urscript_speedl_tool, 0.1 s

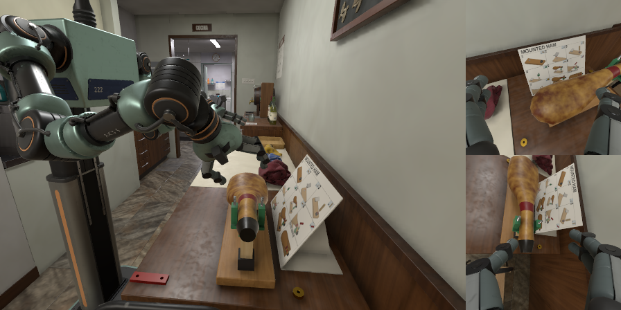R 20 173 445, 42 70 57, 87 -50 -4, 81, tips 0 -50 145, 12 49 147, -12 49 146. L 18 167 963, 78 51 -36, -45 7 -89, 126, tips 0 90 136, 12 -89 137, -12 -89 137. Base. Camera 556, 0 30 95, 100 -1 0

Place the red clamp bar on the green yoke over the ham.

speedl(in_tool([0.002, -0.219, 0.075, 0.32, -0.26, -0.56]), a=5) # right
rq_move(138) # right
set_thumb([0.000, 0.030, 0.000]) # right
set_index([0.000, -0.033, 0.000]) # right
set_middle([0.000, -0.033, 0.000]) # right
speedl(in_tool([0.000, 0.000, 0.000, 0.00, 0.00, 0.00]), a=5) # left
rq_move(0) # left
set_thumb([0.000, 0.000, 0.000]) # left
set_index([0.000, 0.000, 0.000]) # left
set_middle([0.000, 0.000, 0.000]) # left
set_base([0.000, 0.000, 0.00])
